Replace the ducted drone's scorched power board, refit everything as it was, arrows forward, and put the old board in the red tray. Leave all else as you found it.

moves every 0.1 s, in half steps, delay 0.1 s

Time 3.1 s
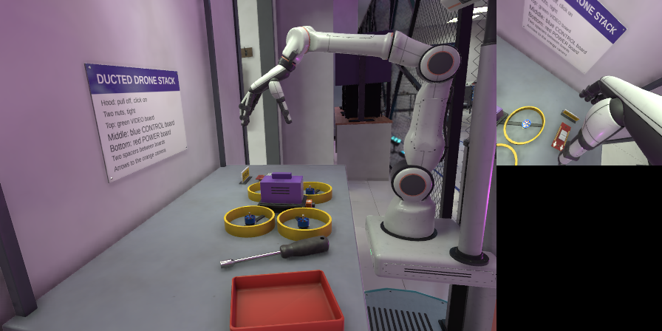C514 R517527515501600500404501528136t521485675i530648677m506649678r482650673l460647646e640491470

hold
R502496500
R502490500e500490500
R500480500e500480500
R500470500e500470500
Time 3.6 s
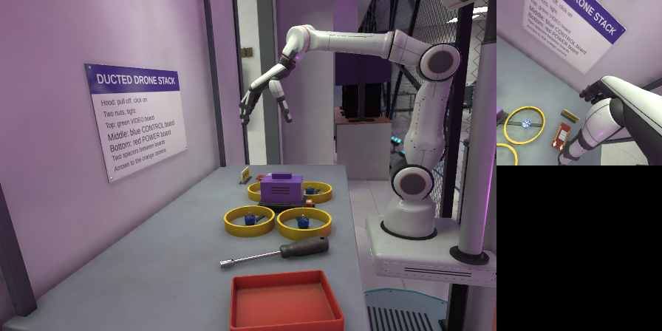C514 R517526515501600500404501528136t521485675i530648677m506649678r482650673l460647646e640490470

R500462500e500464500
R502454500e500460500
R502446500e498458502
R502452502e498458500
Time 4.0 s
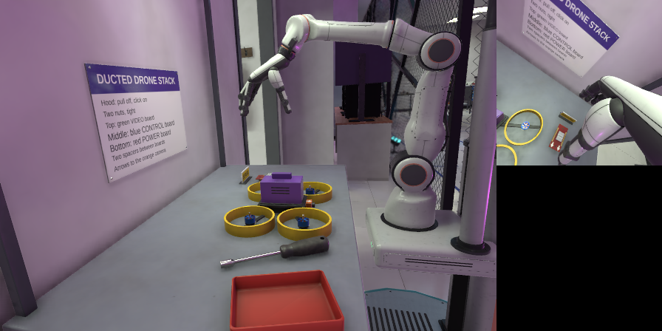C514 R517515514501600500404500528136t521485675i530648677m506649678r482650673l460647646e640480471

R500458500e500458500
R500460500e500458500
R502458500e500458500
R502458500e500458500
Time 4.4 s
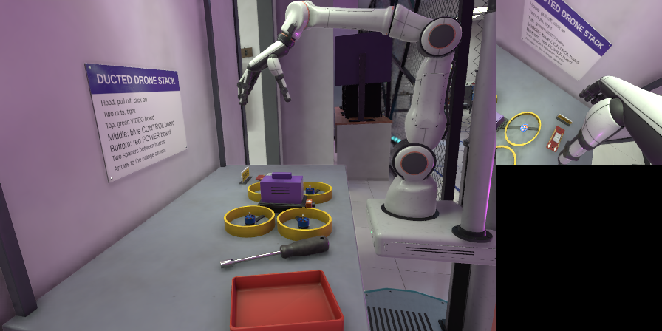C514 R517506514501600500404501528136t521485675i530648677m506649678r482650673l460647646e639471471

R502458500e500458500
R502458500e500458500
R502456500e500458500
R500458500e500458500
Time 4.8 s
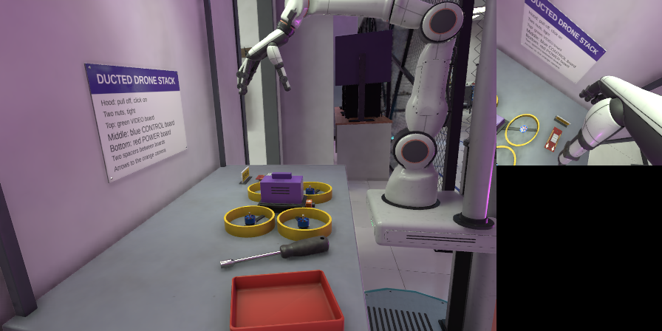C514 R517496514501600500404501528136t521485675i530648677m506649678r482650673l460647646e639462471

R500458500e500458500
R502462500e500460500
R502458502e500460500
R502456502e500460500
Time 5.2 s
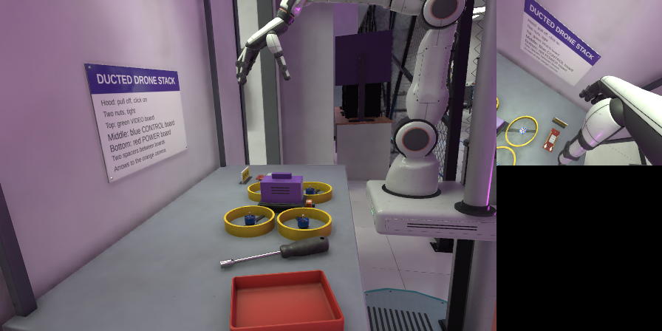C514 R517489514501600500404501528136t521485675i530648677m506649678r482650673l460647646e639455471

R500460500e500460500
R500462500e500460500
R502462500e502460500
R502458500e502458500
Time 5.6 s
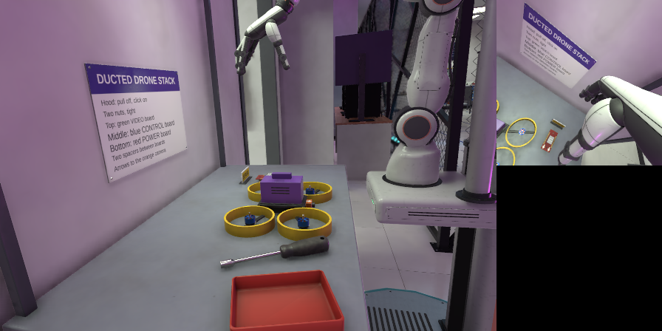C514 R517479515501600500404501528136t521485675i530648677m506649678r482650673l460647646e639444471

R502458500e500458500
R502458500e500458500
R502458500e500460500
R500460500e500460500
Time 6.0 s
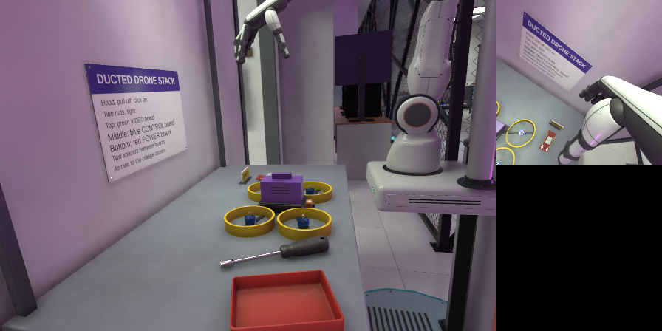C514 R517470514501600500404501528136t521485675i530648677m506649678r482650673l460647646e640435471

R500466500e502460498
R502478500e504466499
R502488500e502482498
hold
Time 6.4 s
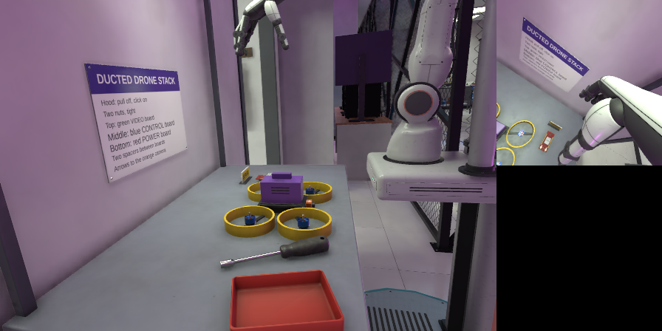C514 R517465514501600500404501528136t521485675i530648677m506649678r482650673l460647646e640428470

hold
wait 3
Rr500499500
Ri502500500m501500500r500474501l501492504
Ri503500500m502500500r501432485l504456508
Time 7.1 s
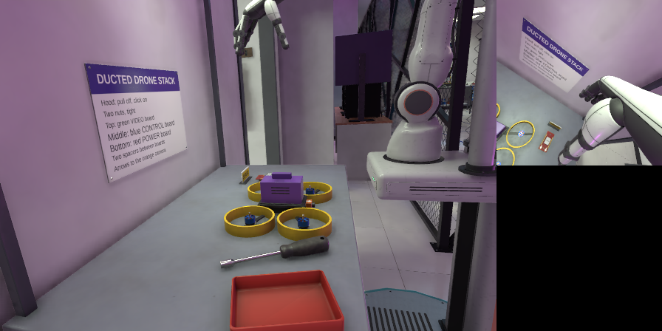C514 R517465514501600500404501528136t521485675i530648677m506649678r482648673l460647646e640428470

Ri503500500m503500500r503413443l509416484
Rr503440428l509420443
Rr503478440l506458436
Rr501497479l501494461
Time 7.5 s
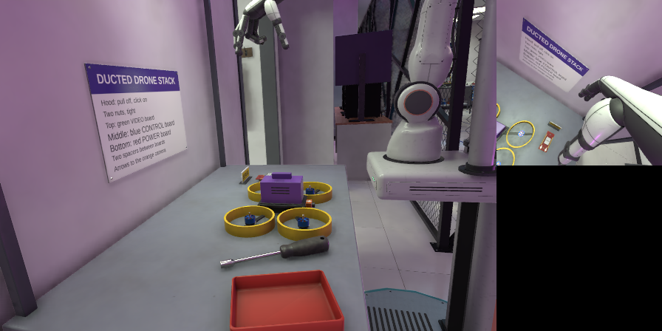C514 R517465514501600500404501528136t521484675i533648677m509649678r485557610l470555613e640428470

Rr500500497l500502485
R500500500t500502501i500495501m500498500r500500497l501500493
R499508496500498502500t500507501i500489501m500492500
R494522489500496502500t500513502i500486501m500488500
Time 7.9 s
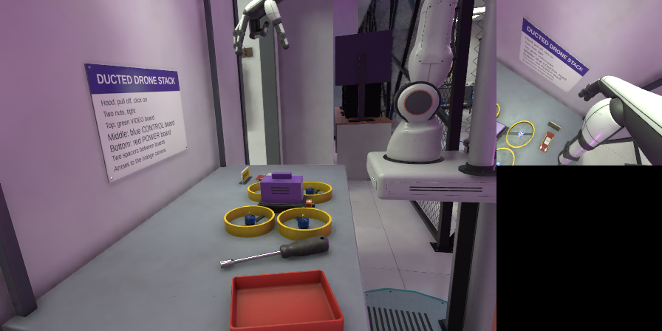C514 R516465514500600500404500528136t521485675i533645678m509648678r486557597l470555585e640428470

R489544475502490502500t500514501i501489500m500488500
R483566464501486504500i501489500m500488500r500500499
R483582454501484506500i500489500m500488500
R488590449499482506500t500503498i500489500m500488500
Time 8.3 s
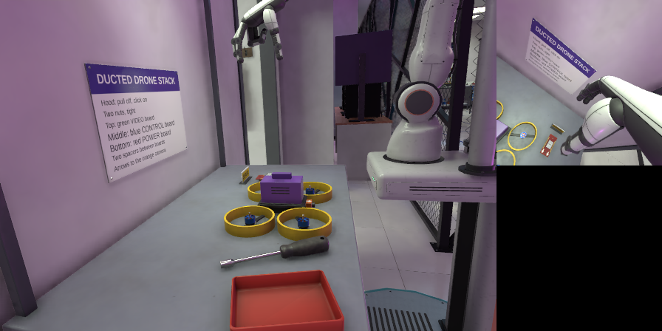C514 R513476508498600501402498520108t522501678i534628678m509632678r486557594l470555584e643429470

R497592446499480504500t500508500i500489500m500488500
R505590446500480502500t500511500i500489500m500488500
R516588444500482502500t500512500i500489500m500488500
R526586444500482502500t500510500i500488500m500488500
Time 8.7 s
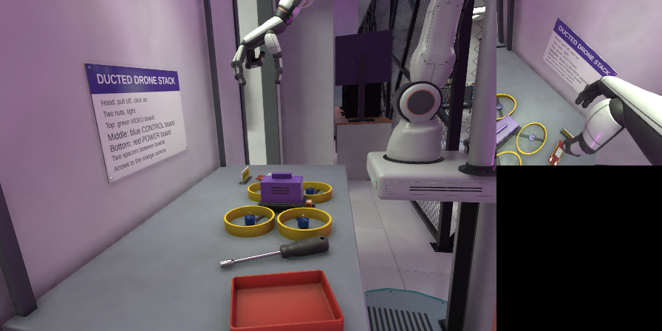C514 R513496496497600501400497506085t522510677i534614678m509617678r486557594l470555584e647430470

R537586442498482500500t500510500i500488500m500488500
R542582443498482500500t500510500i500487500m500488500
R544576446498484500500t500510500i500487500m500488500
R543566452498486502500t500511500i500494500m500488500
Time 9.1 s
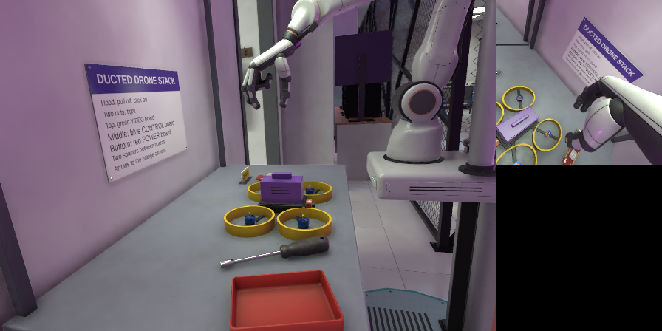C514 R519513485497600500400497494060t522521677i534601678m509603678r486557594l470555584e652431470

R532548466498490502500t500511500i500494500m500495500
R521530480498494500500t500512500m500495500
R510514490t500512500
Rt500507498i499495498m500494498r500500499
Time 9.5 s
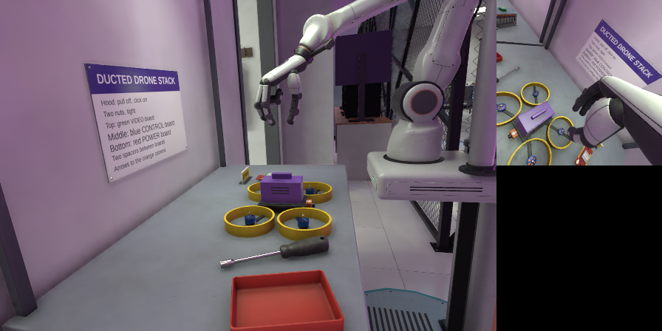C514 R526524477496600500401496486034t522536677i534591678m509592678r486557594l470555584e658433470

Rt500501500i500499500m500499500r500501500
Rt500502500i500499500m500499500r500501500
Rt501515497i499495499m500495499r500500497l500501498
Rt500501500i500501500m500501500r500499500l500501500
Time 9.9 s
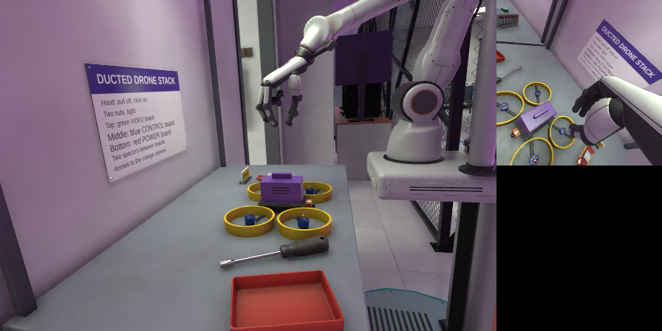C514 R526524476497600499401496486027t522541677i534589678m509589678r486558594l470555584e658433470

Rt499499500r500500501l500500501
R502498502t499493502
hold
hold
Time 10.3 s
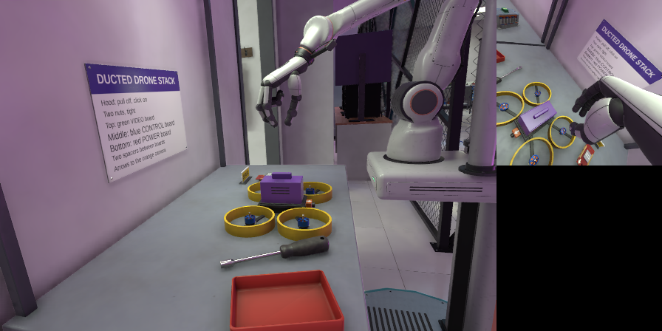C514 R526524477497600499401496486027t521542677i533590678m509590678r486557594l470555585e658433470

R500500502
hold
R499500504500502500500
R499498506500510500500
R498498510500520500500
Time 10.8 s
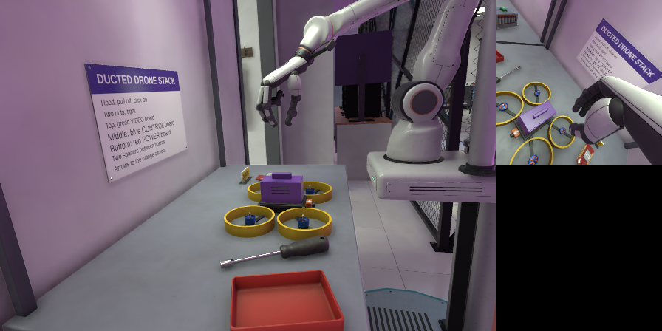C514 R526524477497600499401496489027t521542677i534590678m509590678r486557594l470555585e658433470

R497496514500530500500
R495496515502538500500
R495496513502540500500
R496498509500538500500
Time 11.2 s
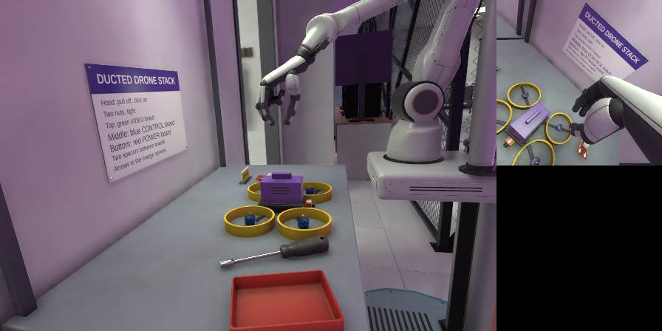C514 R525524480496600500401496515027t521542677i534590678m509590678r486557594l470555585e660433473

R496498509500540498500
R496498509502544498500
R496498509502546498500
R496498509502550500500
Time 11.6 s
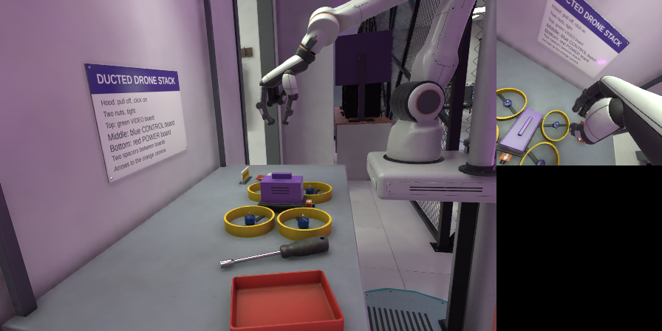C514 R524523482497600501409497541027t521542677i534590678m509590678r486557594l470555585e658433476

R496498509502554500500
R496500509502558498500
R496500507500558498500
R497500505500556498500
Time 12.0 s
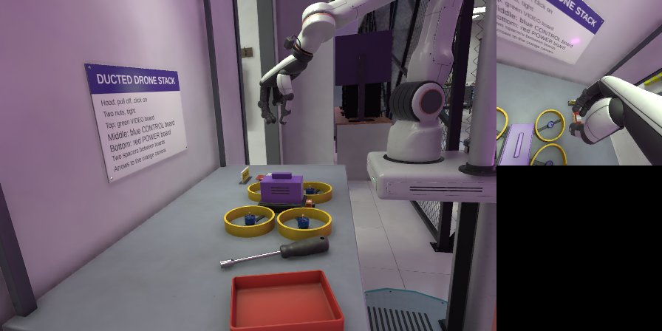C514 R523523484496600502438496578027t521542677i534590678m509590678r486557594l470555585e647429479

R498500508501556496500
R496500507501556496500
R497500505500556498500
R499502506500556498500
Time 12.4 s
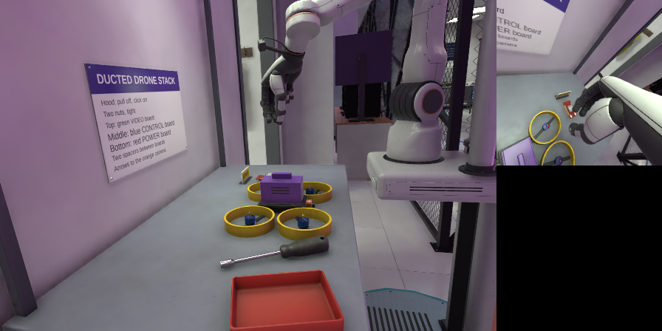C514 R522522486498600503476496597027t521542677i534590678m509590678r486557594l470555585e632428476

R498502508501556496500
R499500506499554496500
R499500506498550498500
R501500506498540498500
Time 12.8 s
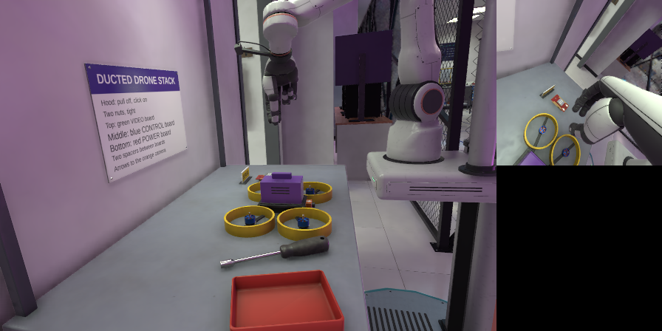C514 R522522487499600504516497599027t521542677i534590678m509590678r486557594l469555585e618428473

R501500504500528498500
R502500502500514498500
hold
hold
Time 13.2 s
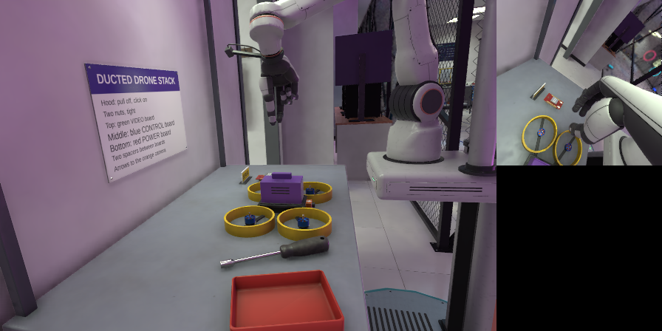C514 R522522488501600504529496596027t521542677i534590678m509590678r486557594l470555585e613429472

hold
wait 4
B499502500
B494509500
B486521500
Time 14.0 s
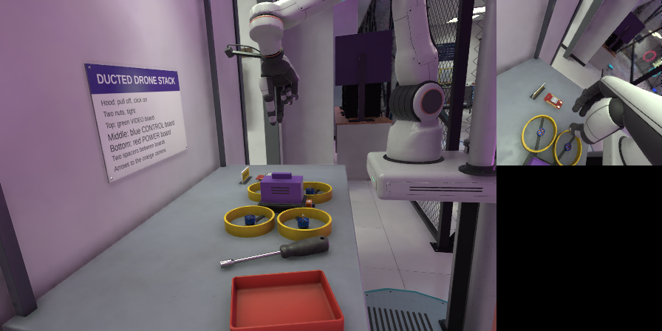C514 R522522487501600503528497596027t521542677i534590678m509590678r486557594l470555585e614429470

B478534500
B473542500
R503498496 B470546500
B471545500
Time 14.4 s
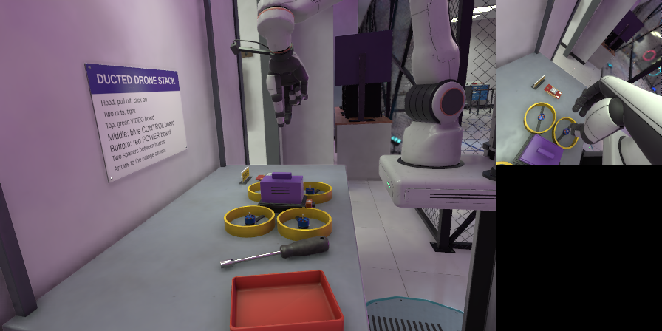C514 R529522466501600503528496596027t521542677i534590678m509590678r486557594l470555585e620429451

B475539499
B481529499
B489516500
hold
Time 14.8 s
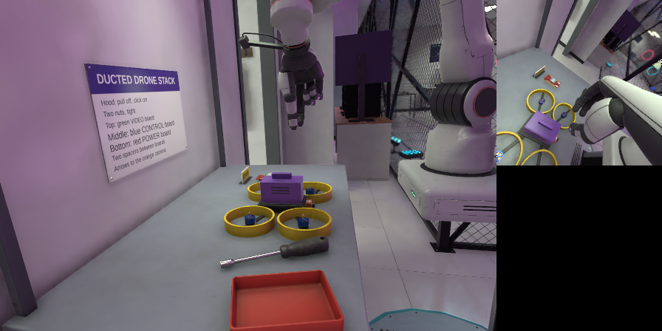C514 R533522451501600504528496596027t521542677i534590678m509590678r486557594l469555585e625429436

hold
hold
hold
hold
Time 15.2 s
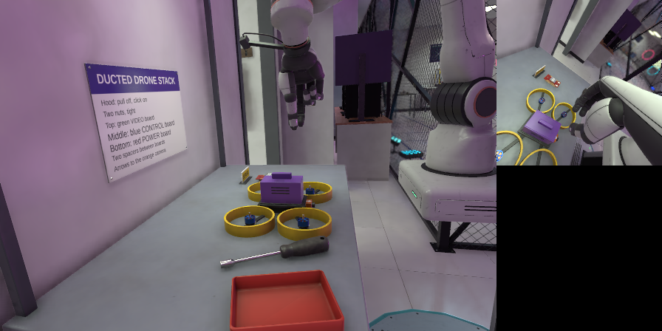C514 R533522452501600504528496596027t521542677i534590678m509590678r486557594l470555585e624429436

hold
hold
R504508503
R504520503
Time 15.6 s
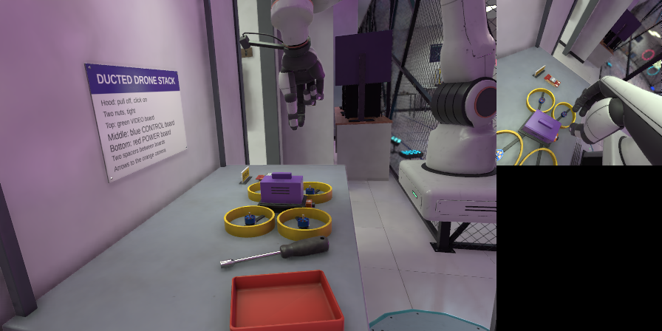C514 R533523452501600504528496596027t521542677i534590678m509590678r486557594l470555585e624429436

R505538505
R507554508
R508562510
R508558510
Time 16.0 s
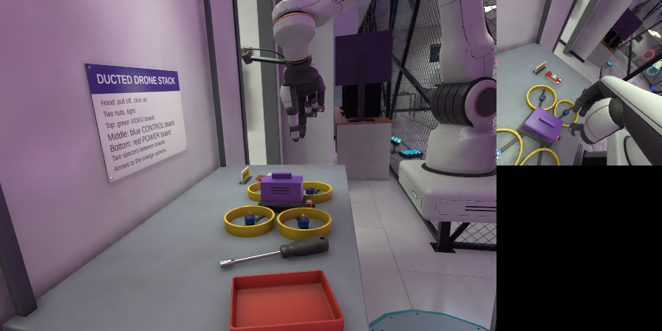C514 R534534453501600504528496596027t521542677i534590678m509590678r486557594l470555585e621430436

R509542506
R507526504
R504510503
hold
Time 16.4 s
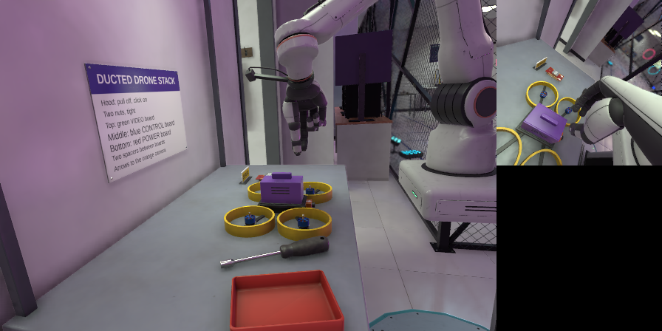C514 R535541454501600504528496596027t521542677i534590678m509590678r486557594l470555585e620430435

hold
R491508502
R478520506
R461536510
R449548512
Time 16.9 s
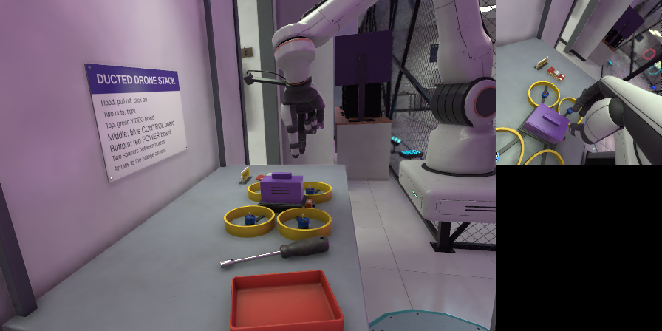C514 R533543454501600504528496596027t521542677i534590678m509590678r486557594l470555585e616431435

R455558511
R469556510
R487544505500500502500
R498534502
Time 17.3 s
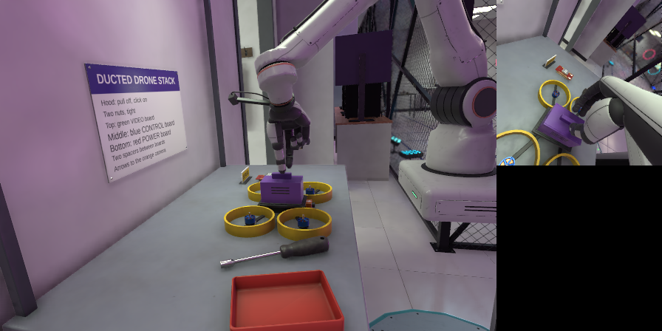C514 R523556456502600503528496596027t521542677i534590678m509590678r486557594l470555585e602436434

R504522501
R504514501
R504514503
hold
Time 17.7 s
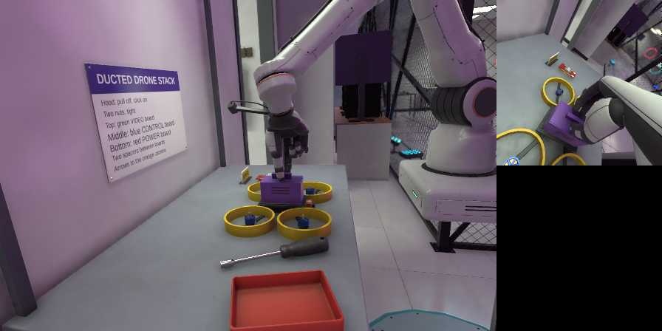C514 R523559456501600503528497596025t521543676i534590678m509590678r486557594l470555585e601437433

hold
Rt502498501
R505512503
R502506500
R500500498t501501501i500497500m500498500
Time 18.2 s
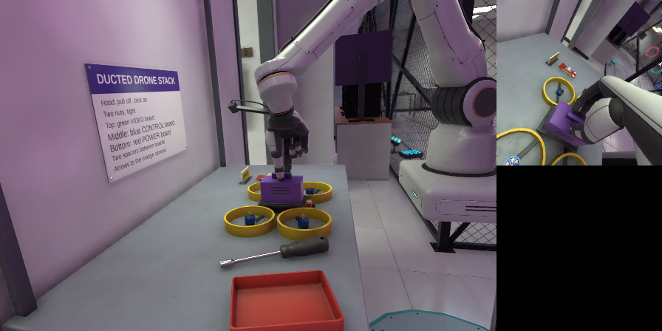C514 R523559456500600502529498596025t521544676i534590678m509590678r486557594l470555585e601437434

R500498500t501504500i500495500m500496500
Rt501504500i500495500m500496500
Rt501505500i500495500m500496500
Rt500505500i500495500m500496500
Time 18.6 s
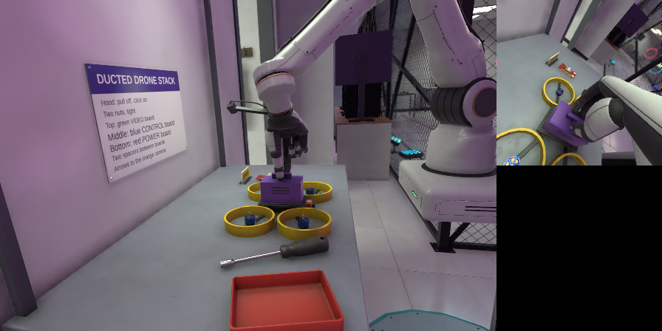C514 R522559456501600503528497596017t521547677i534584678m509586678r486557594l470555585e601437433

Rt500505500i500495500m500496500
Rt500501500i500494500m500495500
Ri500494499m500496500
Ri500499499m500495500
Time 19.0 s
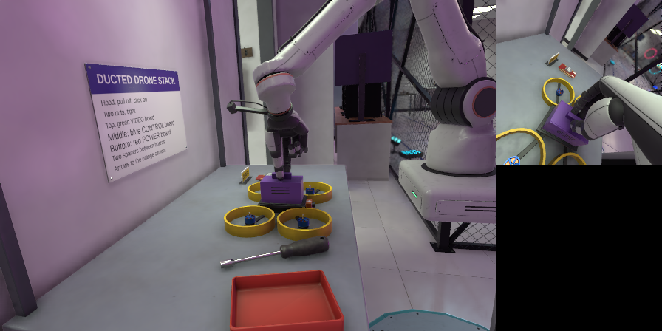C514 R522558456501600503529497596010t521548677i534579679m509581678r486557594l470555585e601437433

R502500500m500495500
Rt501512497i499494498m500497498r500500498l501500498
Rt502521494i498489497m500494496r500500496l501501496
Rt503528490i497486495m499490494r500500496
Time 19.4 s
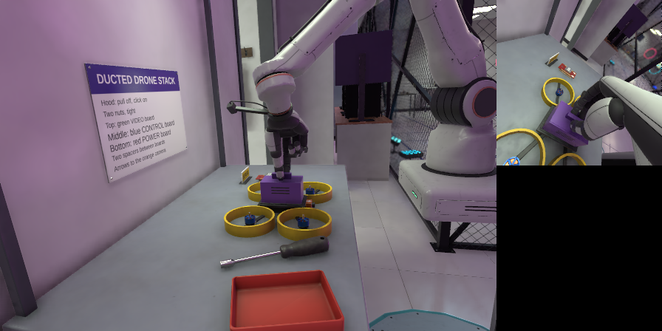C514 R522559456501600503529497596008t521550677i534579678m509580678r486557592l470556583e601437433

Rr500500496l501501496
Ri497486495m499489495r500500496l501501496
Rr500500496
Rr500501496l500501497
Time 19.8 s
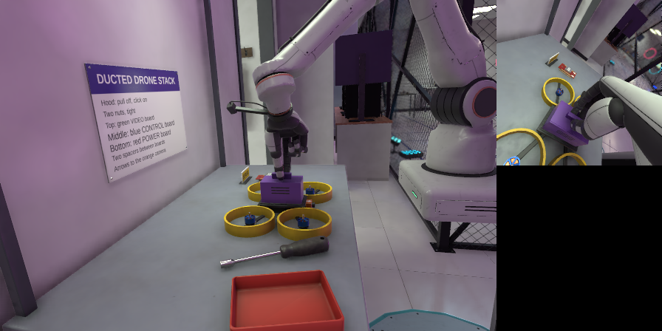C514 R522559456501600503529496596007t521551677i535579678m508579678r486557587l470557578e601437433

Rr499501496l500501497
R502496500
R502492500r499501496l500501497
R502488502
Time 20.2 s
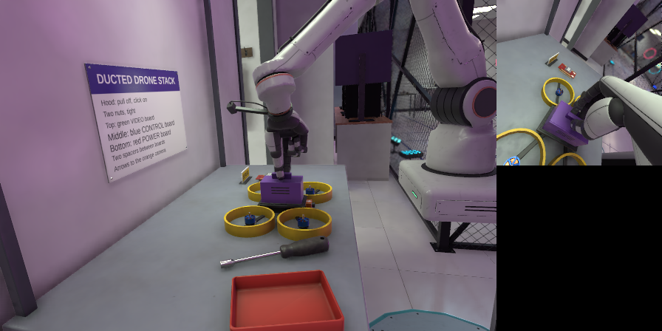C514 R522558456501600503529496596007t521551677i535578678m509579678r486558583l469558575e601437433

R502486500i496486495r500501497l500501497
R502490500r500502498
hold
hold
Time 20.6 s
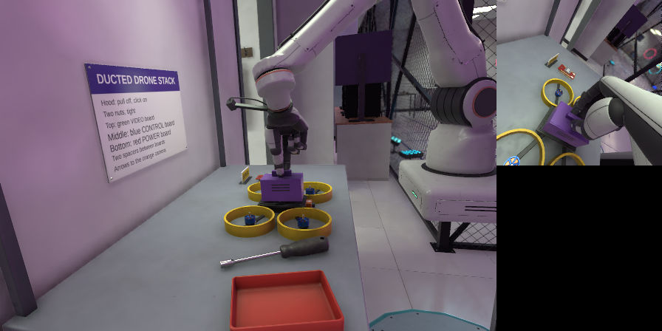C514 R522556456501600503529497596007t521551677i534578679m508579678r486560580l469559572e602436433

hold
R504486503t503523492r500501499
R504472503t502522492i497487495m500490495
R502452500t502521493
R502440500t502520493i498488496m500491496
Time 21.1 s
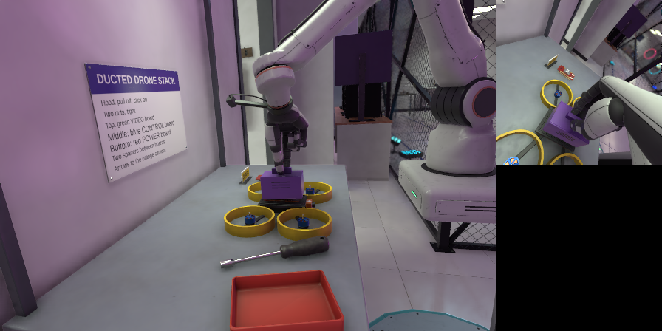C514 R523553456501600503529497596007t521551677i533578679m509579678r486561579l469559572e605435434

R502430500i498489496
R499434504t502520494m499492496
R482442517
R464460535
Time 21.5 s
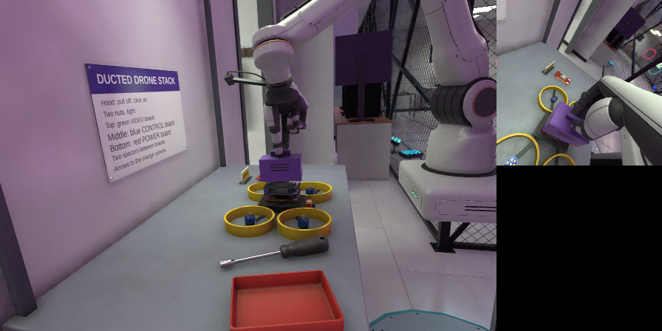C514 R522540456501600503529497596007t521550677i534578678m509579678r486561579l469559572e609433435

R442484553
R427502565
R423510568
R420508569
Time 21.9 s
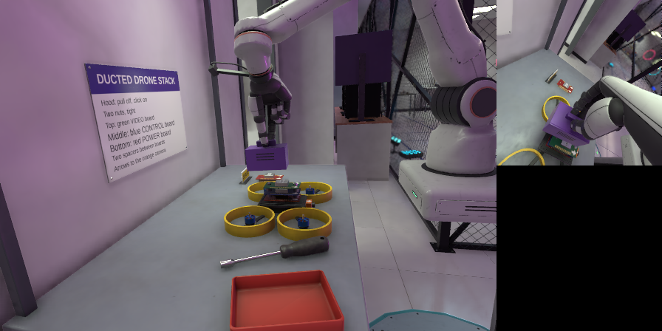C514 R508535468502600503529497596007t521550677i534578678m509579678r486561579l469559572e597439438

R420508569
R420510571t503519493i498490496
R420510571
R423510568t503519494
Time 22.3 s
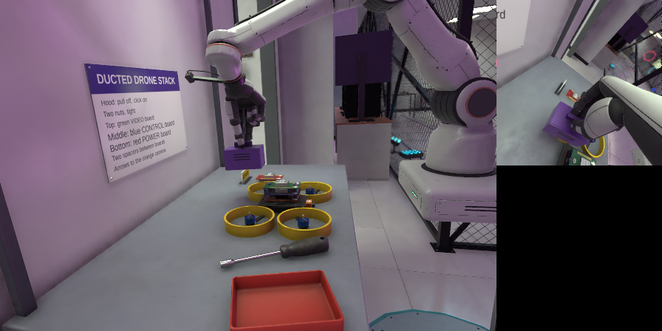C514 R491537483503600503529497596007t521550677i534578678m509579678r486561579l469559572e582449443

R423514568
R428524563
R445552548
R468580528
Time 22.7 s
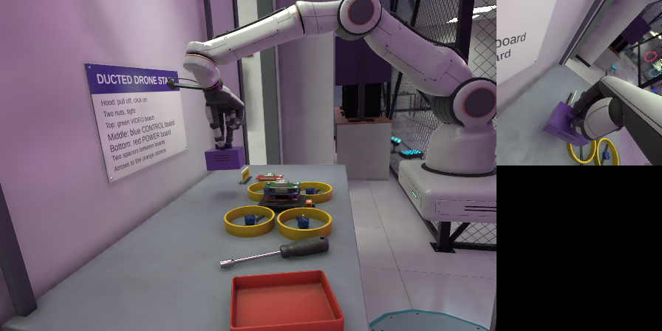C514 R474542497503600503529497596007t521550677i534578678m509579677r486561579l469559572e568465449

R485592513
R497584505
R502562500
R502536498
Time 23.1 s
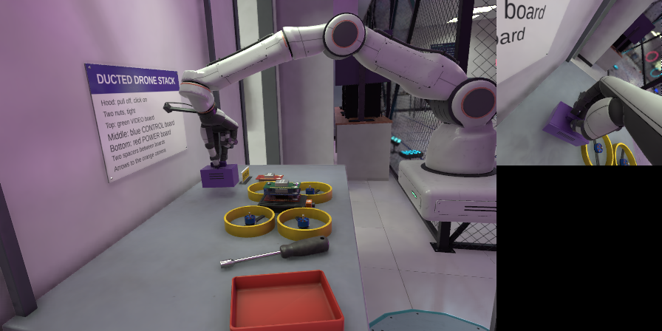C514 R471561499502600503529496596007t521550677i534578678m509579677r486561579l469559572e564472450

R502516498
hold
hold
hold
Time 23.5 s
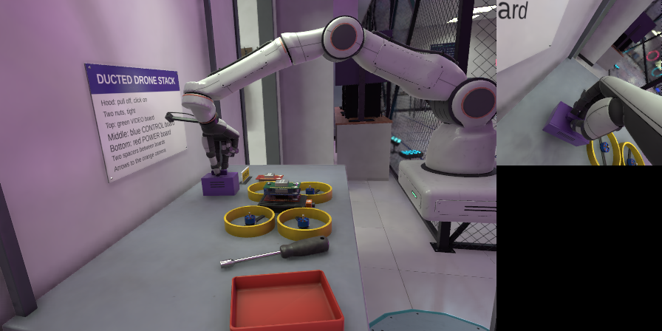C514 R471564499501600503529496596007t521550677i534578678m509579677r486561579l469559572e564472450

hold
R502506502500504502500
R501514504500510502500
R502516502
R502510502
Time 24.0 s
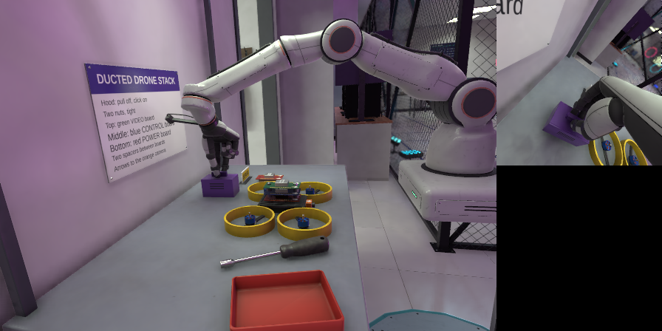C514 R471566499501600503533497594007t521550677i534577678m509579677r486561579l469559572e563474450

R504506501
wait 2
R504502501
R504500501t503515496i498493498m499494498
R504498501t501505499i499498499m500498499
Rt500499500i500501500m500501500
Rt500499500i500501500m500501500
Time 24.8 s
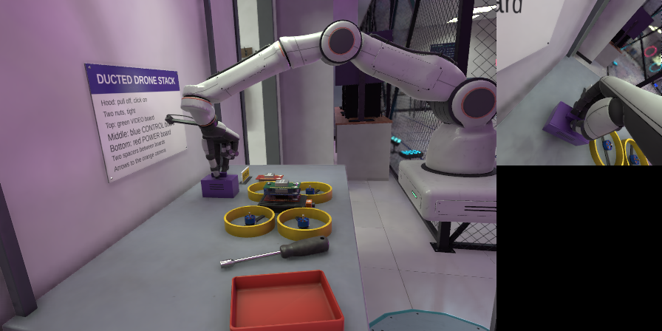C514 R471566499501600503533497594009t521549677i534578678m509580678r486561579l469559572e563474450

Rt500498500i500502500m500502500
R502498500t500498500i500502500m500502500
Rt500495500i500507500m500506500r500499502l500499502
Rt501492499i500511500m500509500
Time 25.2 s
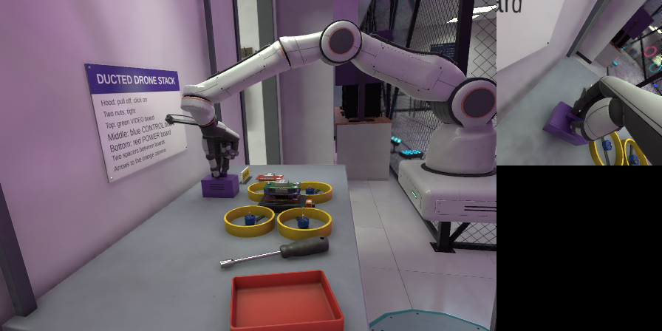C514 R471566500501600503533497594015t521546677i534582678m509583678r486560579l469559572e563474450

Rr500497509l500499506
Rt501497500r500498506l502496506
Rt500501500l501498508
R502494500r500498505
